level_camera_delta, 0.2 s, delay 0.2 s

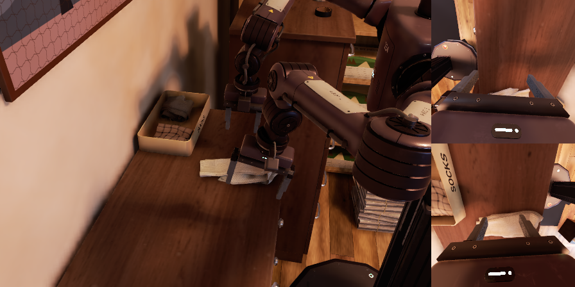R 72 658 962, -6 100 1, 99 6 -14, 70. L 87 641 695, -21 98 5, -96 -21 21, 110. Base. Camera 766, 0 60 80, 100 0 0

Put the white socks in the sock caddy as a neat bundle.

R494513443500497495500 L465487417499499500500 B500500500
